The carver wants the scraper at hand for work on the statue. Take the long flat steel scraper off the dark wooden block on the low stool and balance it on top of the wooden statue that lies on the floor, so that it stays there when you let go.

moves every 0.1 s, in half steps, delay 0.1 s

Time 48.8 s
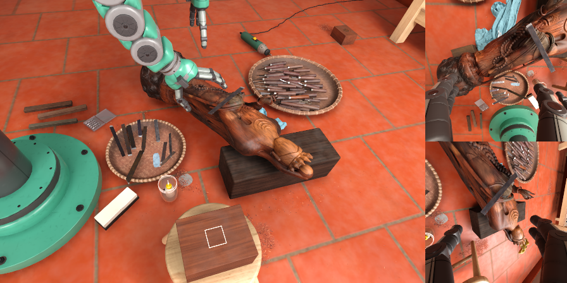C553 R493626390558580518577440519121t500430646i512568647m488568647e449510372 L488609450500600500523500403126t500575645i512426647m488426647e457485441

R477448480t500496499
R481466485
R493480495
R497494498
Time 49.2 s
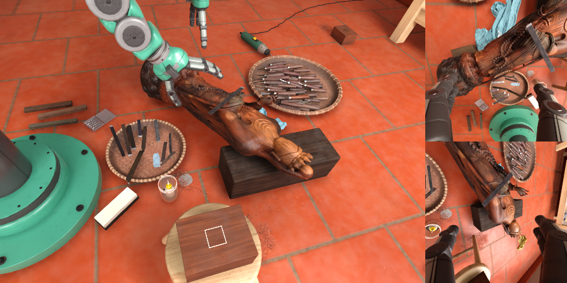C553 R488616386557580518577440519126t500425645i512574646m488574646e444498374 L488609450500600500523500403126t500575645i512426647m488426647e457485441

hold
hold
hold
hold
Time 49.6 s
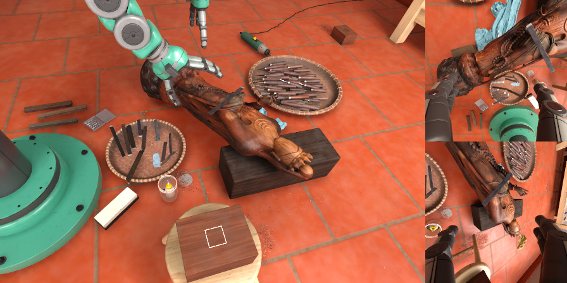C553 R488616386557580518578440519126t500425645i512574646m488574646e444497375 L488609450500600500523500403126t500575645i512426647m488426647e457485441

hold
R500500500
hold
hold
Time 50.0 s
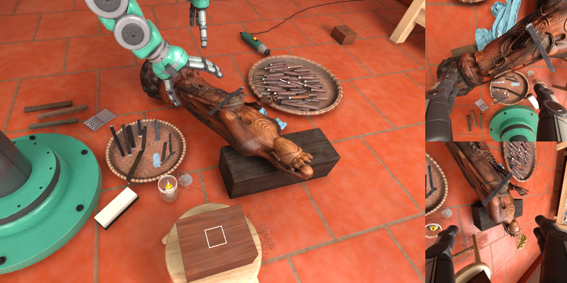C553 R488616386557580518578440519126t500425645i512574646m488574646e444497375 L488609450500600500523500403126t500575645i512426647m488426647e457485441

hold
hold
hold
hold
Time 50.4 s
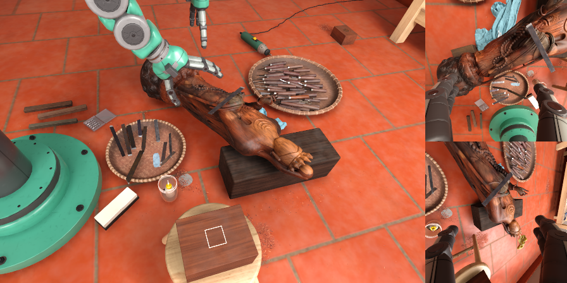C553 R488616386557580518578440519126t500425645i512574646m488574646e444497375 L488609450500600500523500403126t500575645i512426647m488426647e457485441

done
